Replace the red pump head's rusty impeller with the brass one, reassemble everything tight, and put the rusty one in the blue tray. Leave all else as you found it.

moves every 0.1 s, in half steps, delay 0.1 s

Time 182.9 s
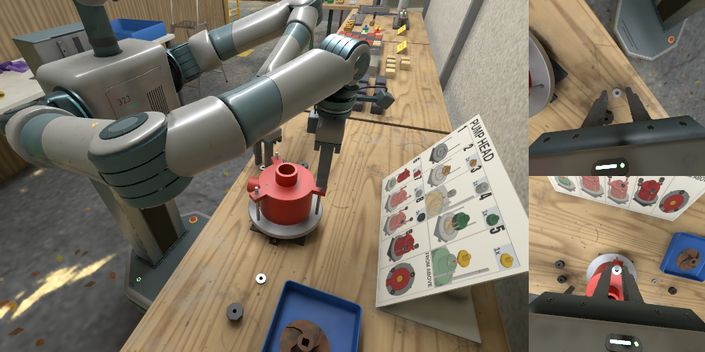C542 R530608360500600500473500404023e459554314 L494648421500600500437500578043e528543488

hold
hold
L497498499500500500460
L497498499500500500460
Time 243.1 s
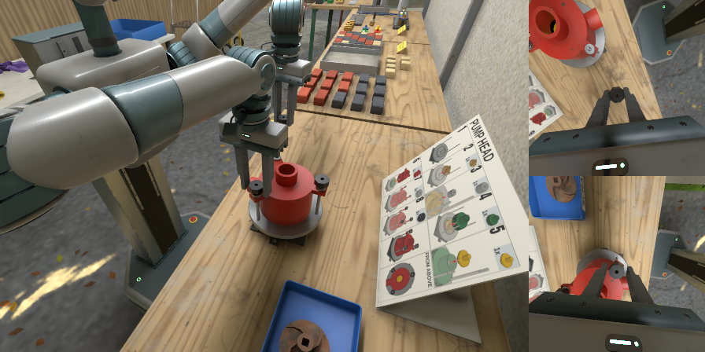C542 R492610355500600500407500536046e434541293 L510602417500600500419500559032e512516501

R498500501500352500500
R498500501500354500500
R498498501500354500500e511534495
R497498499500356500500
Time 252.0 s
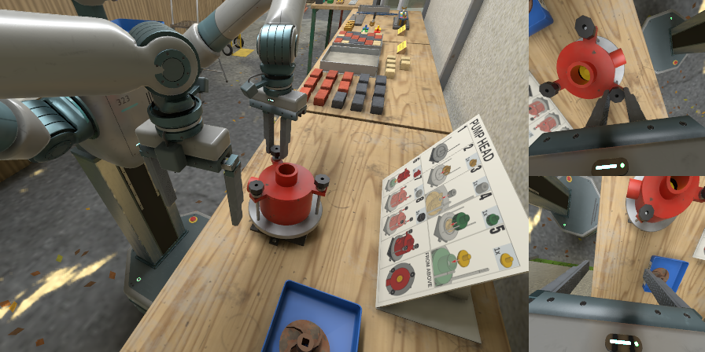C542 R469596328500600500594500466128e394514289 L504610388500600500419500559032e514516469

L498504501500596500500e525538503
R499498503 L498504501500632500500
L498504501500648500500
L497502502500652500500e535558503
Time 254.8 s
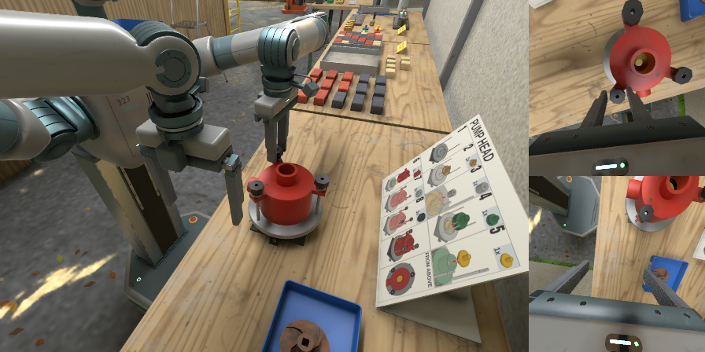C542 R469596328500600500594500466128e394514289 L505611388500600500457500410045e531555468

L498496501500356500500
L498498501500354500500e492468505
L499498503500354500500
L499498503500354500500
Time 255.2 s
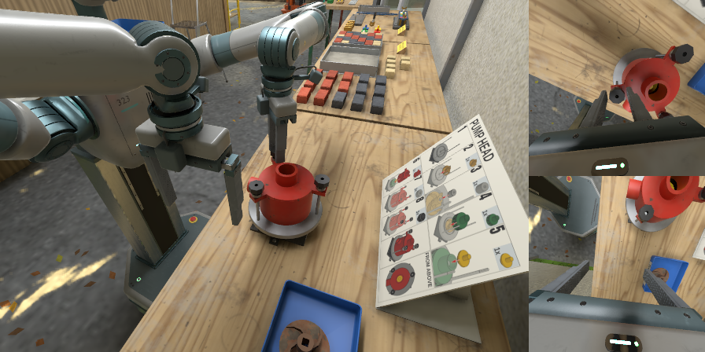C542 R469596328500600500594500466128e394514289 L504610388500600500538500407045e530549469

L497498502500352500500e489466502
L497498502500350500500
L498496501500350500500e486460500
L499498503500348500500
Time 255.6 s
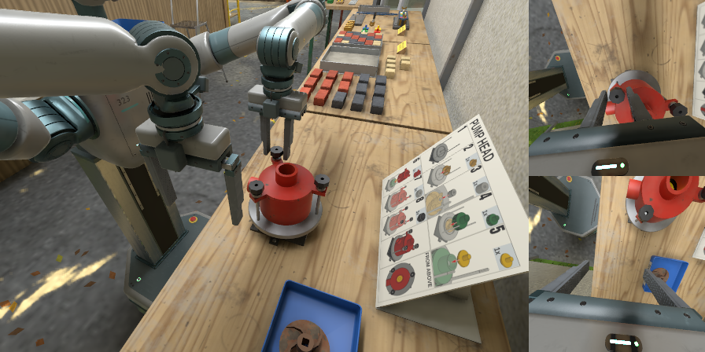C542 R469596328500600500594500466128e394514289 L504610388500600500595500469045e528543470

L499498503500348500500e483458499
L498498501500348500500
L498498501500348500500e479454497
L498498501500348500500
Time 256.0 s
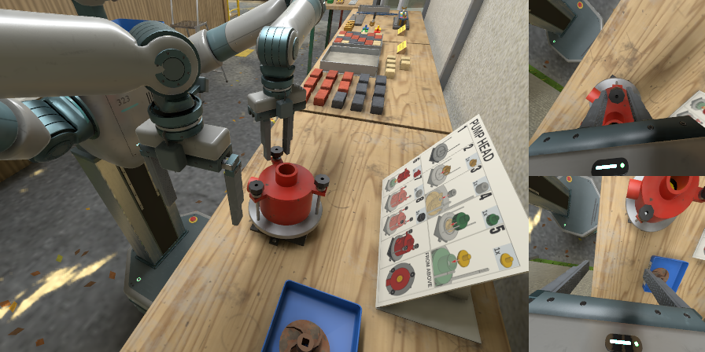C542 R469596328500600500594500466128e394514289 L504610388500600500584500554045e525536470

L498496501500348500500
L498496504500348500500e476454496
L499498503500348500500
L499498503500348500500e470448493
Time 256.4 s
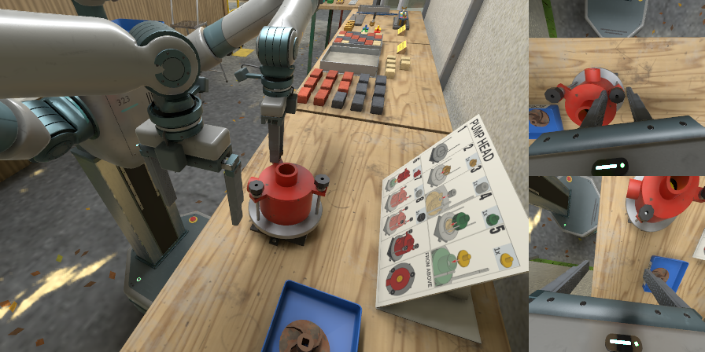C542 R469596328500600500594500466128e394514289 L504610388500600500511500599045e522528470

L498498501500348500500
L498496501499366498500
L498498501499412498500
L499498503499458498460
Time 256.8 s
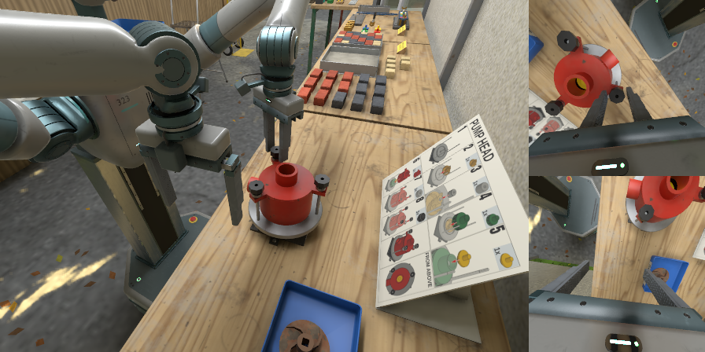C542 R468596328500600500594500466128e394514289 L504610388500600500433500575045e516519469

L499500503500488500460
L499498503500498500490
L499498503500500500490
L499498503500500500490
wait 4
L499498503500550500500e513518501
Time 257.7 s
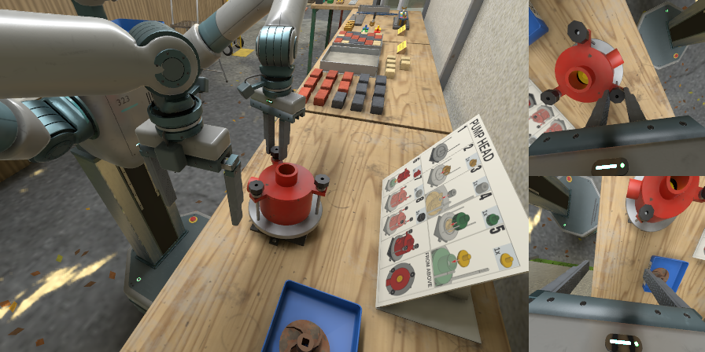C542 R469596328500600500594500466128e394514289 L504610388500600500426500567032e515517469

L499498503500598500500
L499498503500636500500
L499498503500648500500e534556504
L499498503501652502500
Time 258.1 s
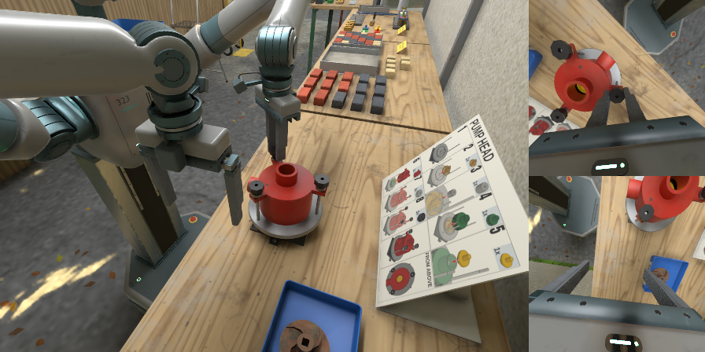C542 R469596328500600500594500466128e394514289 L504610388500600500461500592032e518522470

L499498503501652502500e527550501
L499498503500652500500
L499498503500652500500
L498498501500652500500e523550495
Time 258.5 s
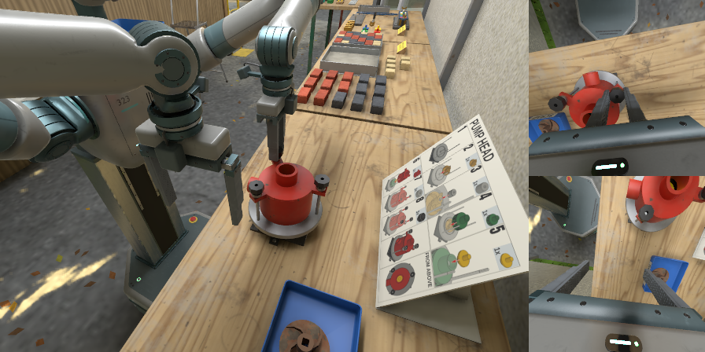C542 R469596328500600500594500466128e394514289 L504610388500600500547500588032e523530470

L498498501500652500500
L498498501500652500500e517542494
L498498501502652499500
L498498501502652499500
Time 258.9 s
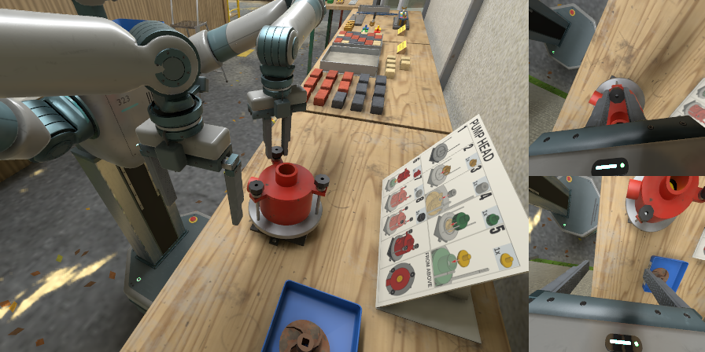C542 R469596328500600500594500466128e394514289 L504610388500600500598500519032e527539470

L498498501502652499500e513542491
L498498501502650499500
L498498501502648499500e510534489
L498498501502646499500
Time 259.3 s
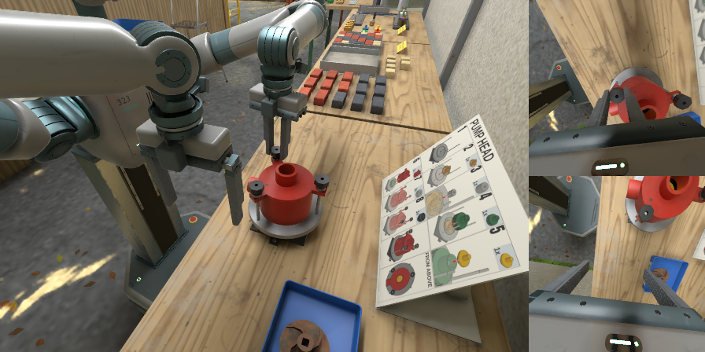C542 R469596328500600500594500466128e394514289 L504610388500600500577500436032e529546470

L497498502500646500500
L497498502500646500500e508534490
L497498502500646500500
L497498502500646500500
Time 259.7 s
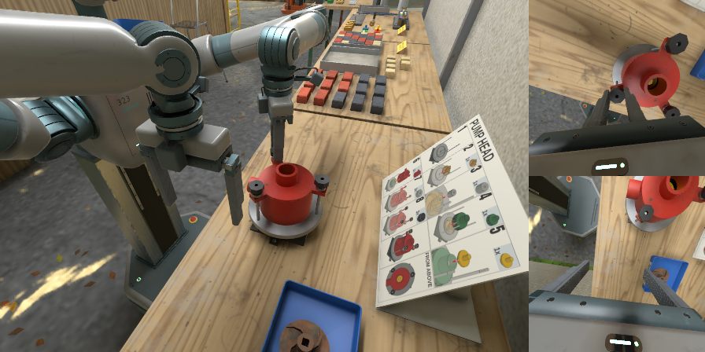C542 R469596328500600500594500466128e394514289 L505610388500600500503500400032e531552468

L497498502500644500500e506530491
L497498502500616500500
L497498502500570500513
L497498502500508500500
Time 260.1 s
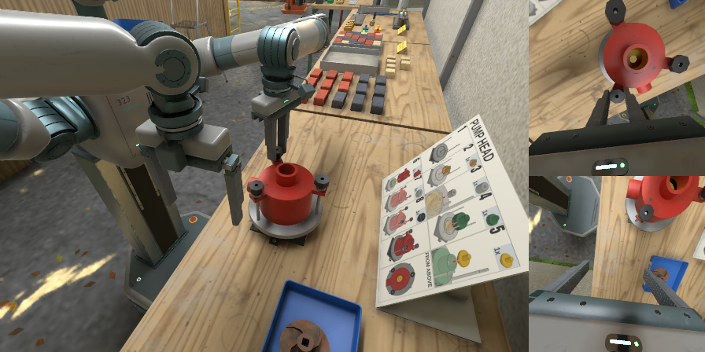C542 R469596328500600500594500466128e394514289 L504610388500600500429500430032e532556467

L499498503499450498500
L499500503499406498500e494468509
L499500503500378500500
L498498501500364500500e490456511
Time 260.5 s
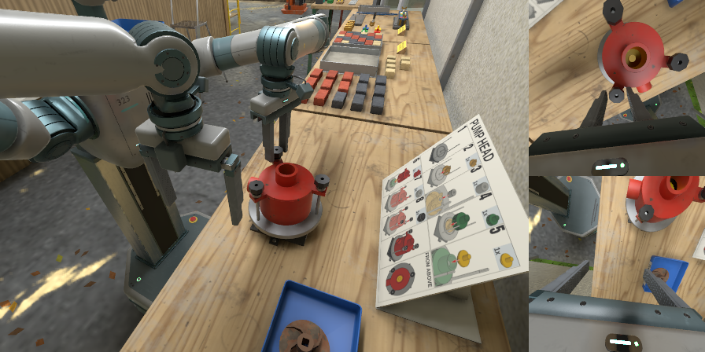C542 R469596328500600500594500466128e394514289 L504610388500600500439500421045e531555467

L498498501500358500500
L499498503500356500500
L499498503500354500500e490466507
L499498503500354500500
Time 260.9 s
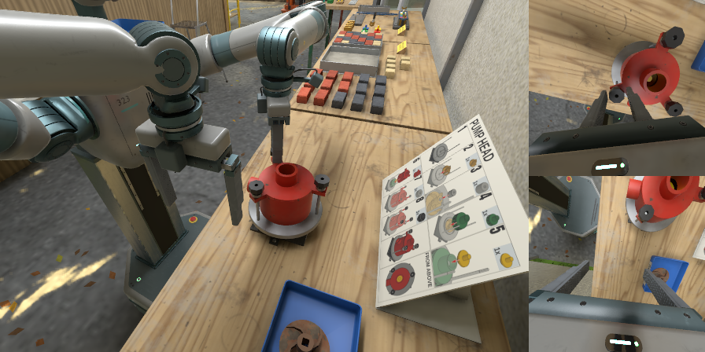C542 R469596328500600500594500466128e394514289 L504610388500600500515500401045e530548469

L498498501500352500500
L498498501499350498500e487462501
L498498501500348500500
L497496502500348500500e484456501
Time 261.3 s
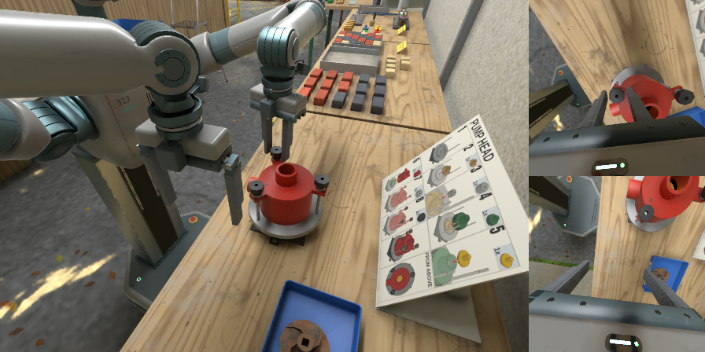C542 R469596328500600500594500466128e394514289 L504610388500600500585500448045e528542470

L498498504500348500500
L499498503500348500500e481456500
L499498503500348500500
L498498501500348500500
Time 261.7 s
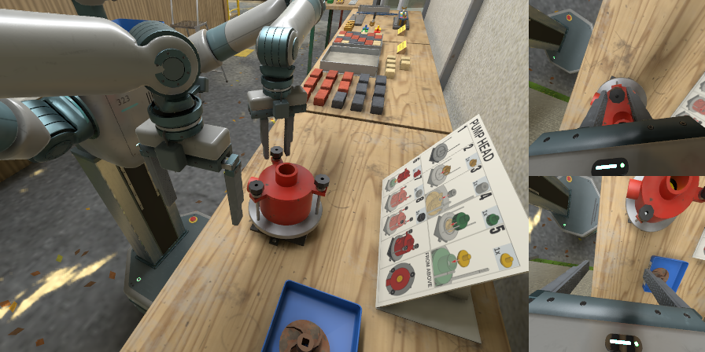C542 R469596328500600500594500466128e394514289 L504610388500600500594500533045e525534470

L498498501500348500500e476454496
L498498501500348500500
L499496503499348498500
L499498503499348498500e470450493
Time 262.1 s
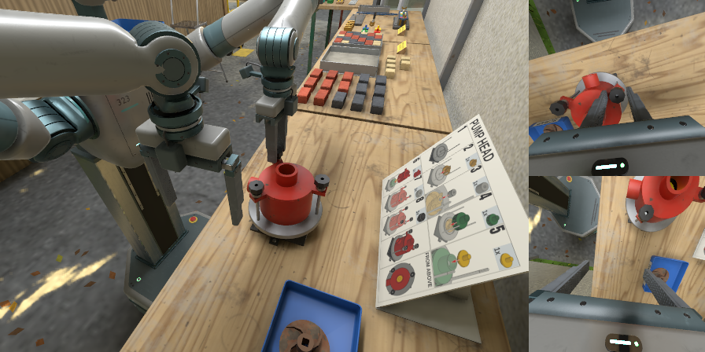C542 R469596328500600500594500466128e394514289 L504610388500600500534500594045e521526470

L499498503500348500500
L498498501500366500500
L498498501500412500500e478470493
L498498501500458500460
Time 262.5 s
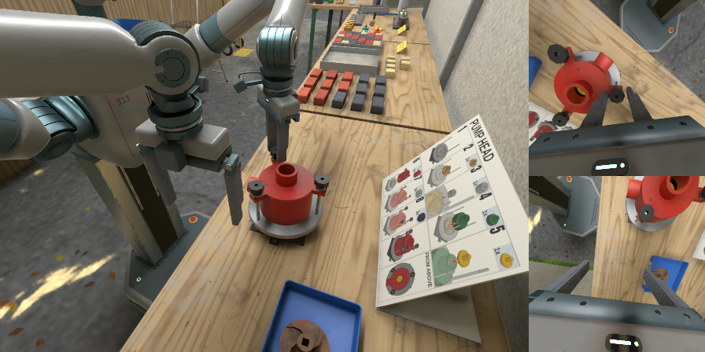C542 R469596328500600500594500466128e394514289 L504610388500600500450500586045e515518469

L499498503499486498460
L499498503499498498490
L499498503500500500490
L499498503500500500490
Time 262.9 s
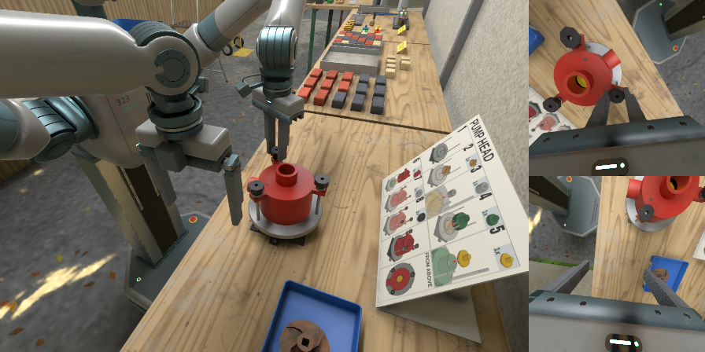C542 R469596328500600500594500466128e394514289 L504610388500600501434500576032e514515468

hold
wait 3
L499498503500550500500
L499498503500600500500e529540508
L499498503498638501500
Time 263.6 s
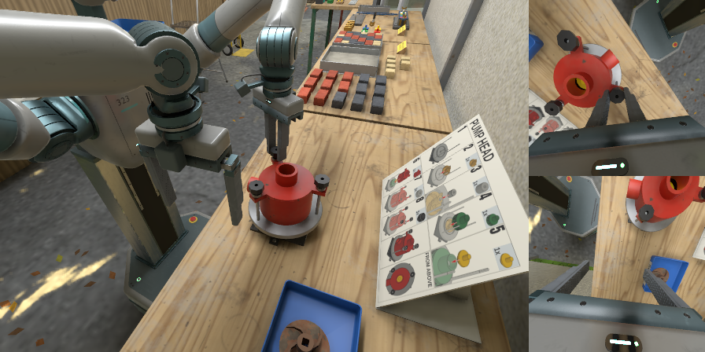C542 R468596328500600500594500466128e394514289 L504610388500600501445500584032e514516468

L499498503498648501500e535554506
L499498503498650501500
L499498503498652501500
L499498503500652500500e529556500
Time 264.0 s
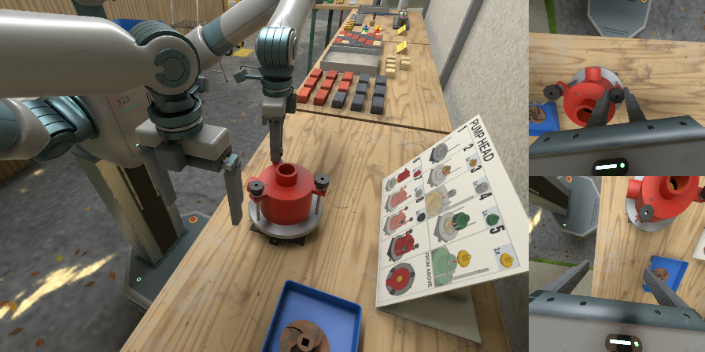C542 R469596328500600500594500466128e394514289 L504610388500600500527500596032e520525470

L498498501500652500500
L498498501501652502500e522548498
L498498501501652502500
L498498501501652502500e518544495
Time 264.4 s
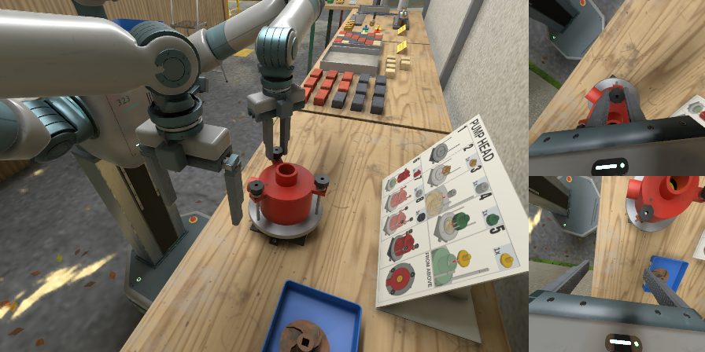C542 R469596328500600500594500466128e394514289 L504610388501600500592500539032e524533470

L498498501501652502500
L498498501501652502500
L498498501501652502500e515540493
L498498501501650502500
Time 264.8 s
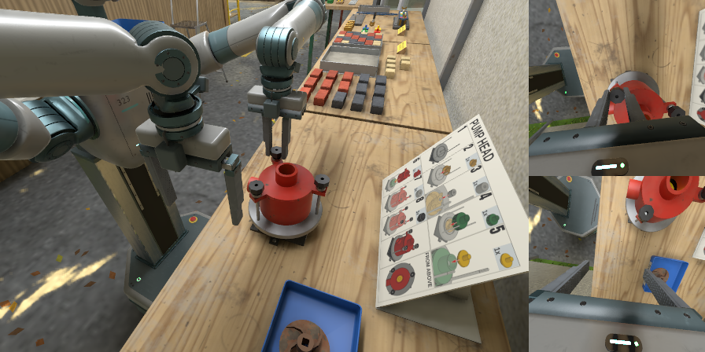C542 R469596328500600500594500466128e394514289 L504610388500600499589499454032e527541470

L497498502503648501500
L497498502502646499500
L497498502502646499500e510536489
L497498502502646499500
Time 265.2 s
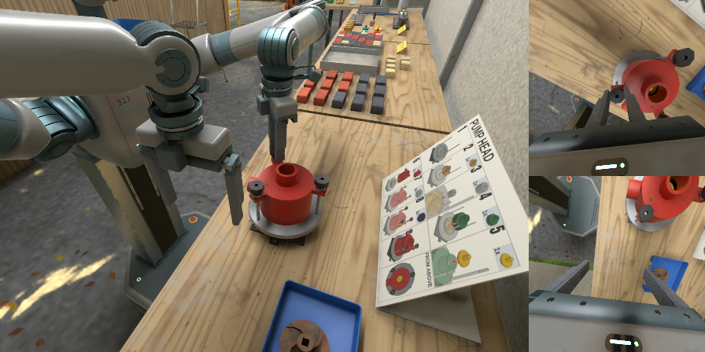C542 R469596328500600500594500466128e394514289 L505610388500600499522499402032e530548470

L497498502502646499500
L497498502502644499500e507532488
L497498502502644499500
L497498502502616499500
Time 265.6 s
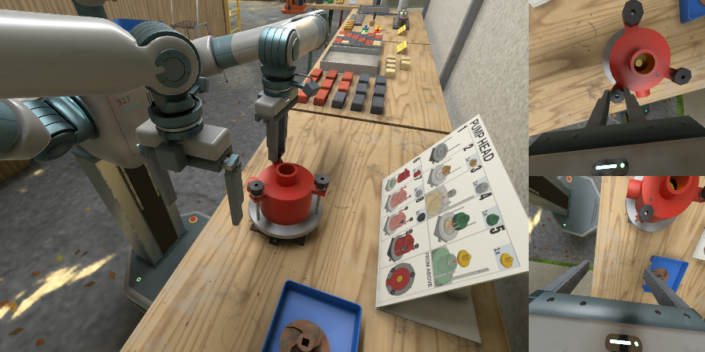C542 R469596328500600500594500466128e394514289 L504610388499600499442499419032e531554468

L498498504502570499513
L498498504502508499500
L499500503501452497500e497486499
L498500501500406500500
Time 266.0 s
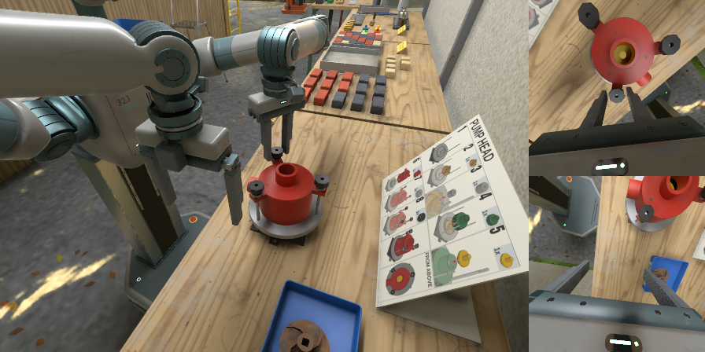C542 R468596328500600500594500466128e394514289 L504610388500600500417500444045e532557467

L498498501500378500500
L498498501500362500500e493472504
L499498503500358500500
L499498503499356498500e490462507
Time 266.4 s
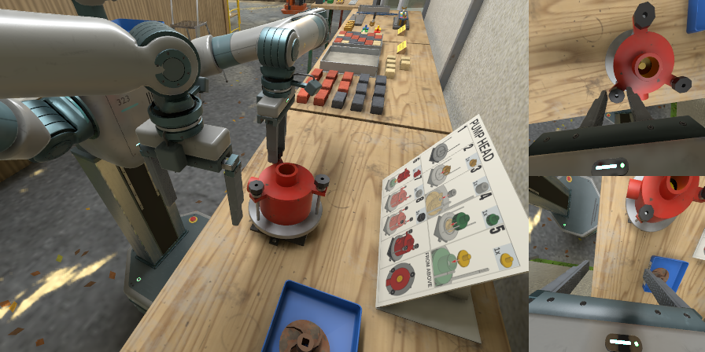C542 R469596328500600500594500466128e394514289 L504611388500600500472500404045e531553468

L499498503500356500500
L498498501500354500500
L498498501500352500500e489466502
L499498503500350500500
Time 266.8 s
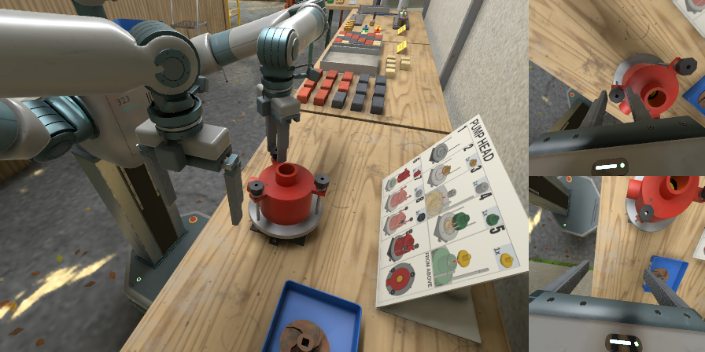C542 R469596328500600500594500466128e394514289 L504611388500600500554500416045e529547469

L498496501500348500500e485458503
L497498502500348500500
L497498502500348500500
L499498503500348500500e483458499
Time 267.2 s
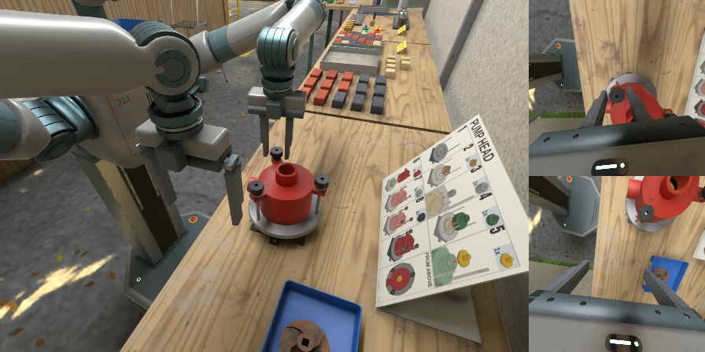C542 R469596328500600500594500466128e394514289 L504611388500600500599500488045e527540470

L499498503500348500500
L499498503500348500500
L498498501500348500500e477456498
L498498501500348500500
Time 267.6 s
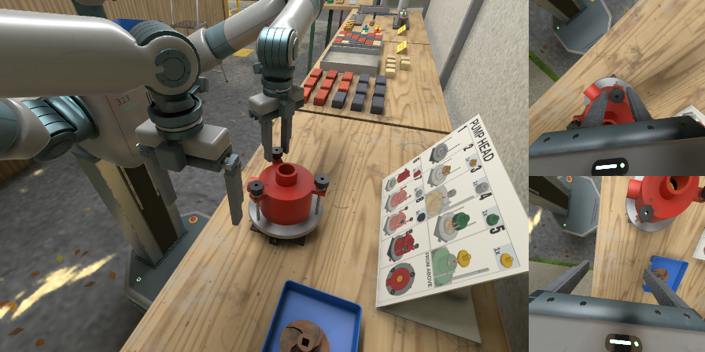C542 R469596328500600500594500466128e394514289 L504611388500600500572500570045e524532470

L498496501500348500500
L499498503500348500500e471450495
L499498503499348498500
L499498503499366498500
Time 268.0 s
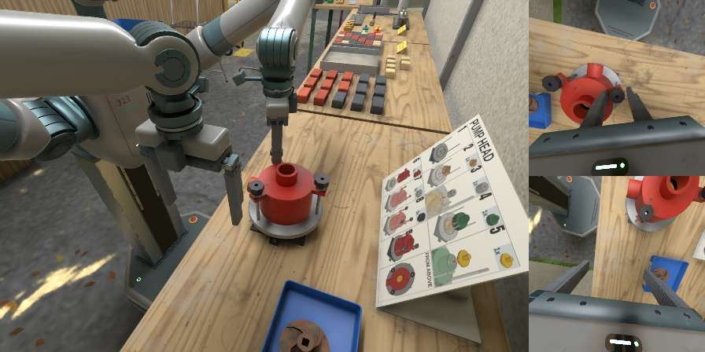C542 R469596328500600500594500466128e394514289 L504611388500600500491500600045e519524470

L498498504500412500500
L499498503500456500460
L499498503500486500460
L499498503500498500490
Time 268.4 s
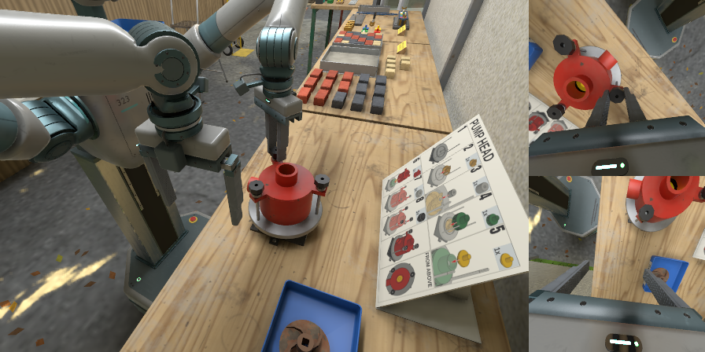C542 R468596328500600500594500466128e394514289 L504610388500600500444500583033e515518469

L499498503500500500490
L499498503500500500490
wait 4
L499498503500546500500e512516500
L499498503500592500500
L499498503500626500500
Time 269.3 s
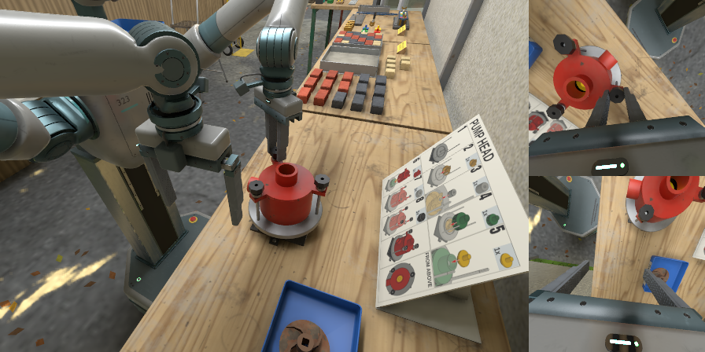C542 R468596328500600500594500466128e394514289 L504610388500600500448500585032e516518469

L499498503500636500500e531550504
L499498503500640500500
L498498501500640500500
L498498501500640500500e524548501
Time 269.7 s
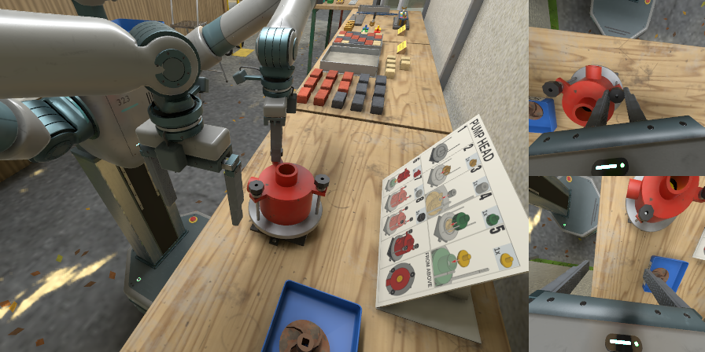C542 R469596328500600500594500466128e394514289 L504610388500600500521500598032e520526470

L498498501500640500500
L498498501500640500500e521544499
L498498501501640502500
L498498501501640502500e518542495
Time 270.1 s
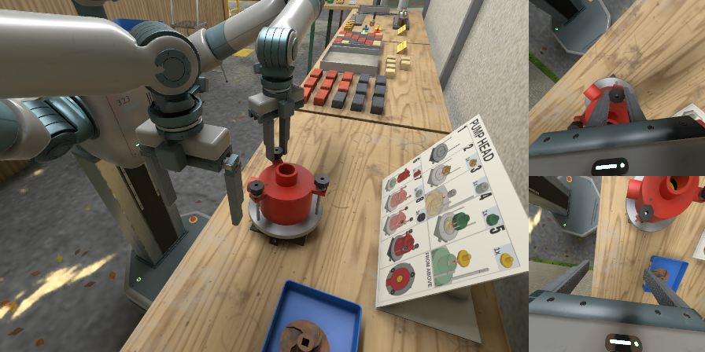C542 R469596328500600500594500466128e394514289 L504611388500600500586500551032e524534470

L498498501501640502500
L498498501500640500500e514538496
L498498501500640500500
L498498501500640500500
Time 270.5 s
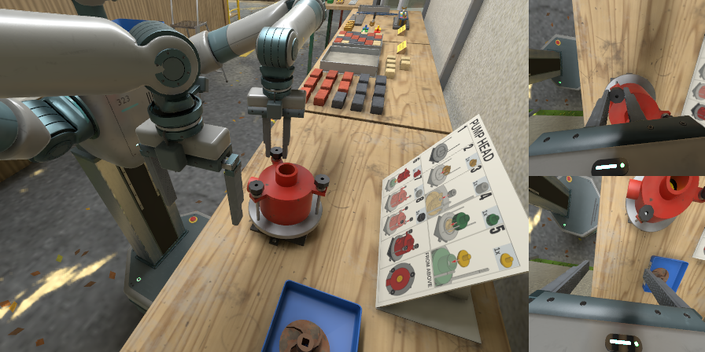C542 R469596328500600500594500466128e394514289 L504611388500600500596500472032e527541470

L497498502500640500500e512538492
L497498502502640499500
L497498502502640499500
L497498502502642499500e509532492
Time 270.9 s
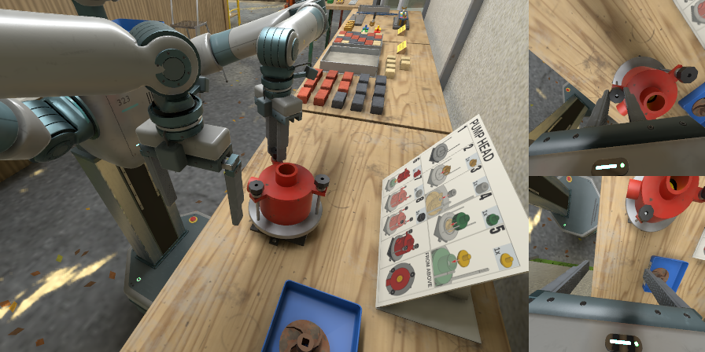C542 R469596328500600500594500466128e394514289 L504611388500600499545499411032e529547470

L497498502502642499500
L497498502502640499500
L497498502502640499500e507532488
L497498502502640499500
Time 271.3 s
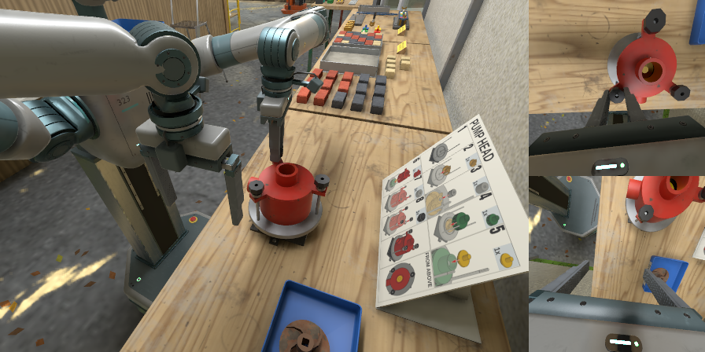C542 R469596328500600500594500466128e394514289 L504611388500600500465499406032e531553469

L497498502502634499500
L498498501502596499500e504518495
L499498503499554498500
hold
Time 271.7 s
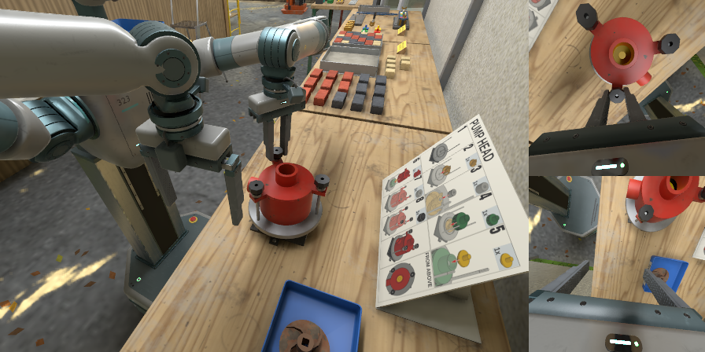C542 R469596328500600500594500466128e394514289 L504611388499600500411500453032e532557467

hold
hold
hold
L497498502500506500516
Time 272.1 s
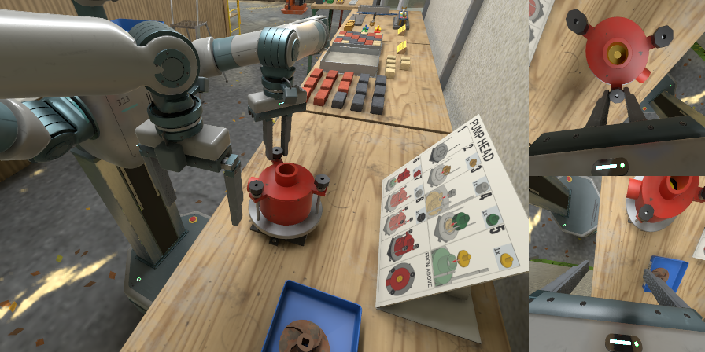C542 R468596328500600500594500466128e394514289 L504611388500600500408500460032e532557467

hold
hold
hold
L499494503
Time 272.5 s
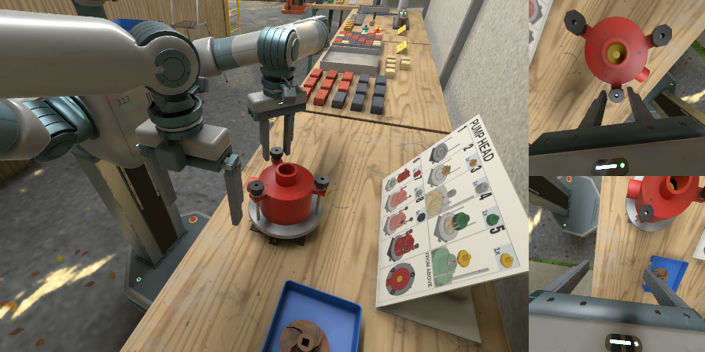C542 R469596328500600500594500466128e394514289 L504611388500600500408500462048e532557467

L499486503
L499472503
L499458503
L503454515499500498526
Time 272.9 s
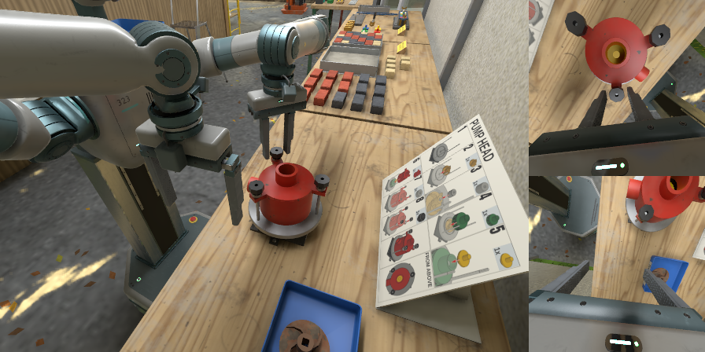C542 R469596328500600500594500466128e394514289 L504609388500600500407500462048e532556467

L509460537
L519468566500500500540
L529472593500500500527e499480594
L534474611500500500531e492470620
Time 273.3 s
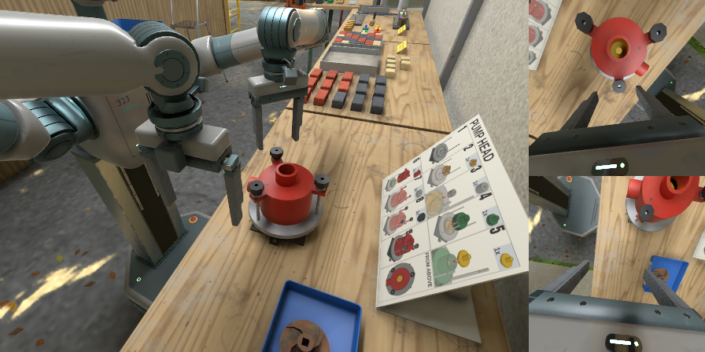C542 R468596328500600500594500466128e394514289 L506602393500600500407500463097e531553472

L536474622e487476630
L533476617e486494619
L530478602e487506597
L521484577e489508571
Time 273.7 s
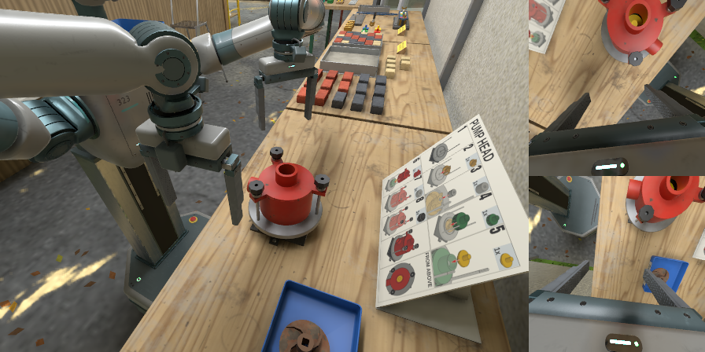C542 R468596328500600500594500466128e394514289 L512598412500600499407500463128e529550493

L516490554e491506549
L507494533
hold
L499496506
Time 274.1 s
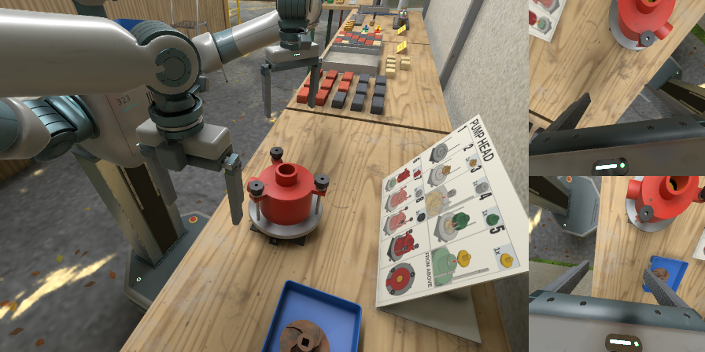C542 R469596328500600500594500466128e394514289 L515596423500600499407500463128e528550504

hold
hold
hold
hold
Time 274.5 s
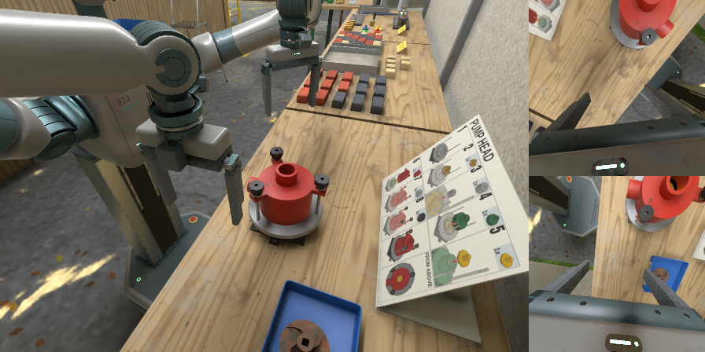C542 R469596328500600500594500466128e394514289 L515596424500600500407500463128e527550505

hold
hold
hold
hold
